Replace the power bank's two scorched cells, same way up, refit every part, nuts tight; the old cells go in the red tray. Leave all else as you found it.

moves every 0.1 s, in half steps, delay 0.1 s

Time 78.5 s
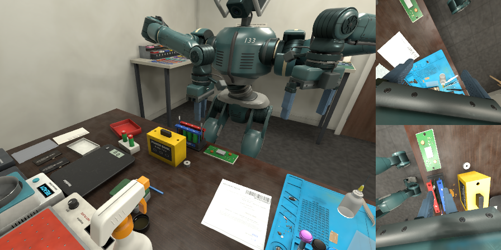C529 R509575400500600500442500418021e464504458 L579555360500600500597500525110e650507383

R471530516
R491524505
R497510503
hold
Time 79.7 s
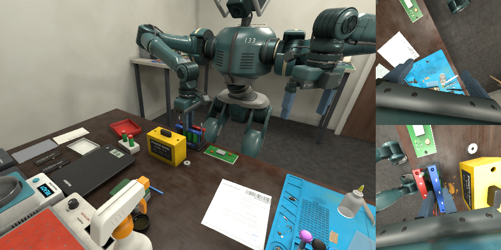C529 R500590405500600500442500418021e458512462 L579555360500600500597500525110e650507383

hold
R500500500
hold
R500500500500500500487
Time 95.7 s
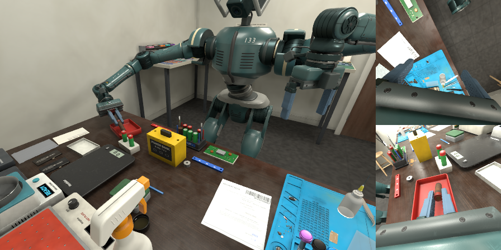C529 R423599431557547432423500436017e440544517 L579555360500600500597500525110e650506383

hold
hold
R500500500500500500511
hold
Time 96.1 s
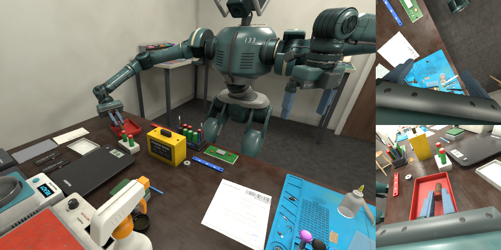C529 R423600431557547432423500436017e440544517 L579555360500600500597500525110e650506383

hold
hold
R500490500
R501472499
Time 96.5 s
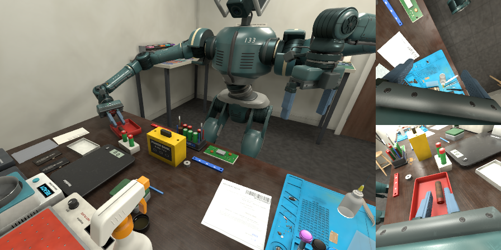C529 R423600431557547432423500436028e440544517 L579555360500600500597500525110e650506383

R507458487508498509500
R520456472524492522500
R531462457536488532504
R535472447542486538500
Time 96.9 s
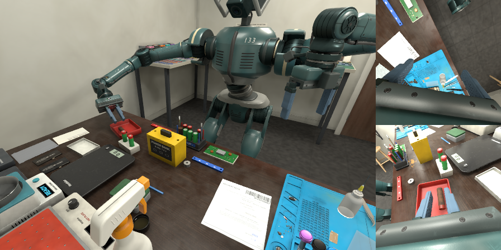C529 R425593428555556438425500434028e439538518 L579555360500600500597500525110e650506383

R538482441543486542500
R538488439543486545500e501444411
R538490436541486546500e512440394
R538488433540484548500
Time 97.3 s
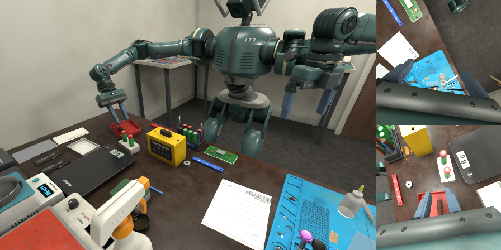C529 R433588416538586466433500426032e438527504 L579555360500600500597500525110e650506383

R540488432537486548500
R538486433532488545500
R532488441522492532500
R526490455512496516500
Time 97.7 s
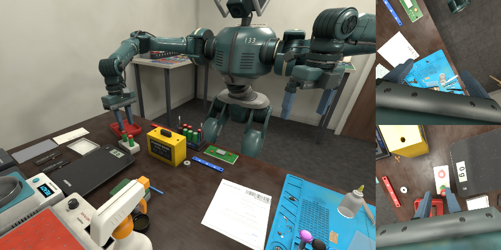C529 R442586402507600494441500419032e446517478 L579555360500600500597500525110e650507383

R516496473506498506500
R509500489
hold
hold
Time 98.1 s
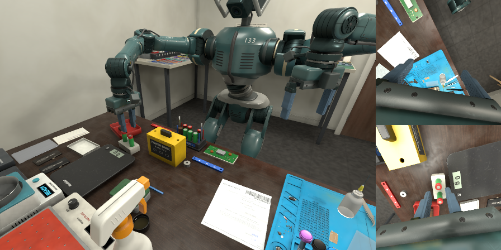C529 R446584395500600500442500418032e452516469 L579555360500600500597500525110e650507383

hold
R500518500
R500538497
R500546497
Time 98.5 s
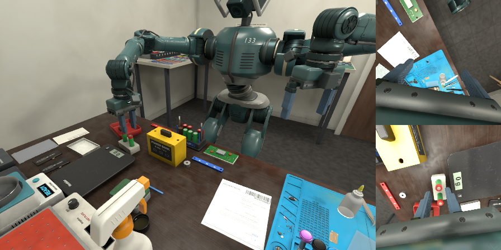C529 R446587395500600500442500418032e452517469 L579555360500600500597500525110e650507383

R500544500
R500534500
R500524500
R500512500
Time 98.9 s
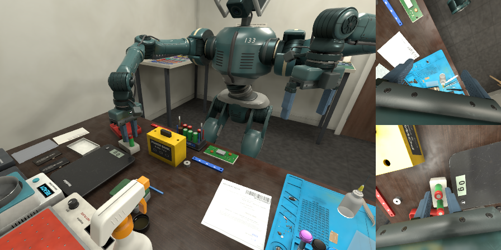C529 R446595395500600500442500418032e452521467 L579555360500600500597500525110e650507383

R500504500
hold
hold
R501500499500500500477
hold
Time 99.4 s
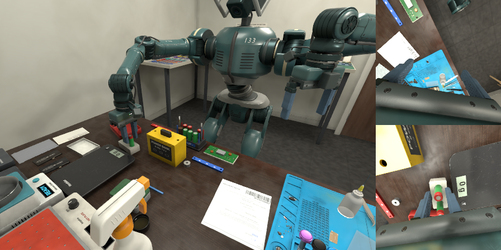C529 R446596395500600500442500418031e452522467 L579555360500600500597500525110e650507383

R500500500
hold
hold
hold
R500490500
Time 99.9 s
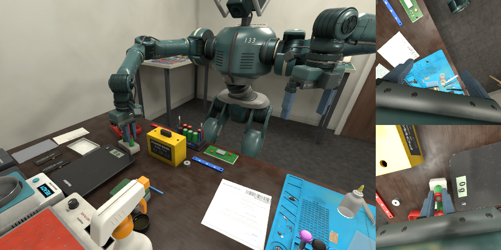C529 R446596395500600500442500418016e452522467 L579555360500600500597500525110e650507383

R500472500
R503452500
R504436502
R521422505
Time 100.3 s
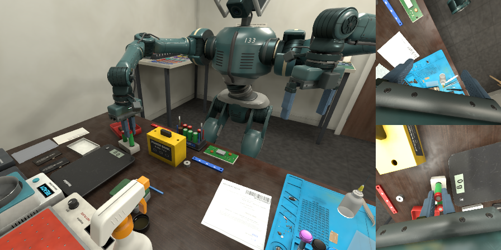C529 R446587395500600500442500418016e452518468 L579555360500600500597500525110e650507383

R546412511
R573420519e500442520
R596438522
R608462526
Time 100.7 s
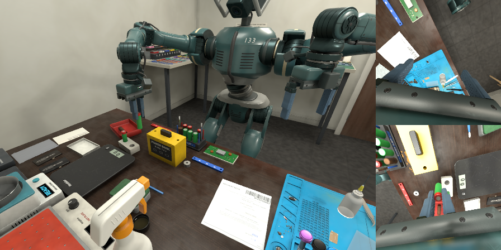C529 R458572398499600500443500418016e451509472 L579555360500600500597500525110e650506383

R615480528
R618492528
R620496527
R617498527e523478481
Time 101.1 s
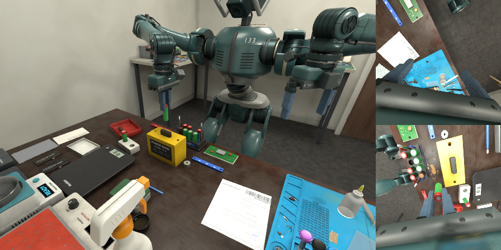C529 R483568403499600500443500418016e453502472 L579555360500600500597500525110e650506383

R607498525e527478477
R589500520e525484476
R562500516e517490483
R537500509
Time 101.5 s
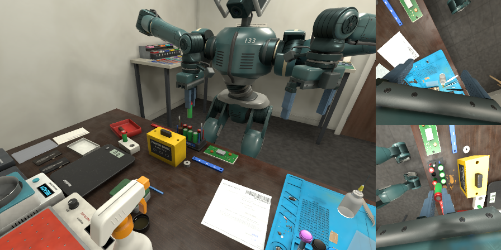C529 R506567409499600500443500418016e459498466 L579555360500600500597500525110e650507383

R514498503
hold
hold
hold
R500516500
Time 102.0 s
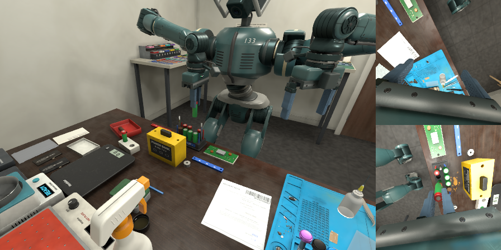C529 R507567409500600500443500418016e460497466 L579555360500600500597500525110e650507383

R501534499
R503542500
R500544500
R499546501
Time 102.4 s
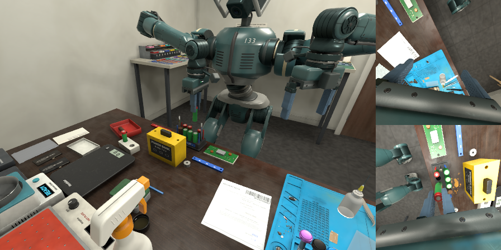C529 R508573409500600500443500418016e460500464 L579555360500600500597500525110e650507383

R500546500
R500544500
R500538500
R500530500
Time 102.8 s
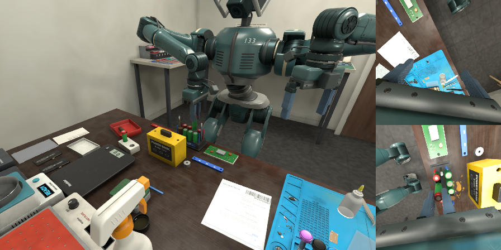C529 R508583409500600501443500418016e460505462 L579555360500600500597500525110e650507383

R501520501
R500510500
hold
hold
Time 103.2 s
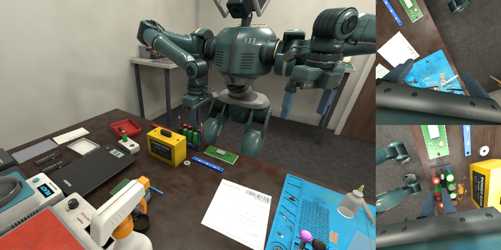C529 R508588409500600500443500418016e460508461 L579555360500600500597500525110e650507383

hold
R500502500499500499500
R500506500
R501510501
R503512500
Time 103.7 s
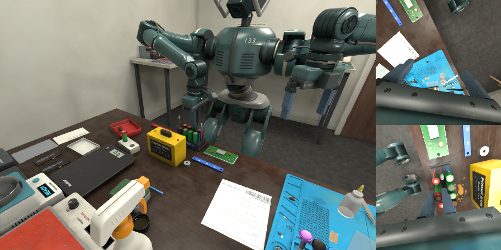C529 R507589409500600500443500418016e459508462 L579555360500600500597500525110e650507383

R501512499
R499512499e503498497
R500512500
R500510500
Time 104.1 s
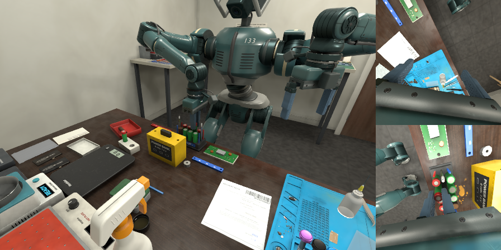C529 R508591409500600500443500418016e460509461 L579555360500600500597500525110e650507383

R500512500
R500512500
R500510500
R500510500
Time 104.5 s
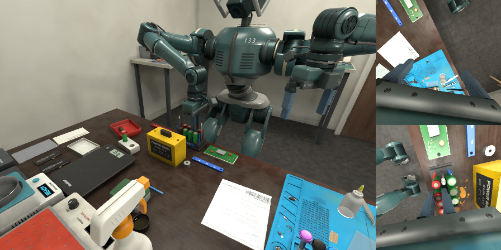C529 R508594409500600500443500418016e460510460 L579555360500600500597500525110e650507383

R500512500
R500512500
R500508500
R500504500
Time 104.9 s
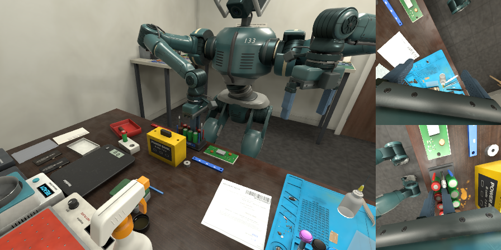C529 R508596409500600500442500418016e460512460 L579555360500600500597500525110e650507383

hold
hold
R500502500500500500510
R500502500500500500505
hold
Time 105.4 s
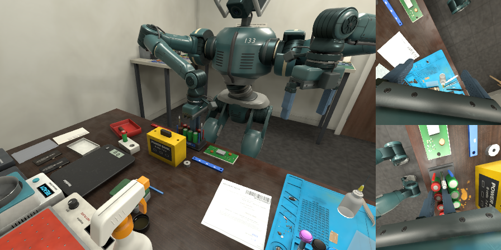C529 R508597409500600500442500418022e460512459 L579555360500600500597500525110e650507383

hold
R500488500
R500470500
R497450500500504500500
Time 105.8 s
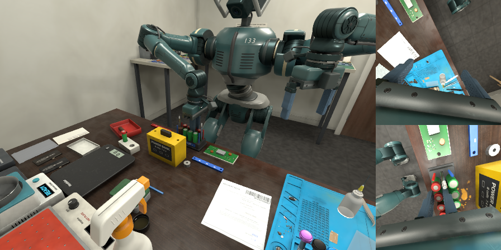C529 R508596409500600500442500418021e460511460 L579555360500600500597500525110e650507383

R493438501500512500500
R475440499500520500500
R445454503500526500500
R432468504500526500500
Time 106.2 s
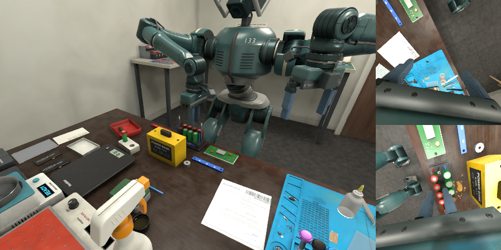C529 R505584409500600499436500423021e458505464 L579555360500600500597500525110e650507383

R443482502500516500500
R465492501500508500500
hold
hold
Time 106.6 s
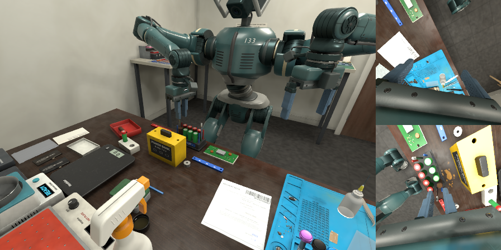C529 R493579410501600499426500433021e453504471 L579555360500600500597500525110e650507383

hold
R500518500
R500538500
R501550499e503518486
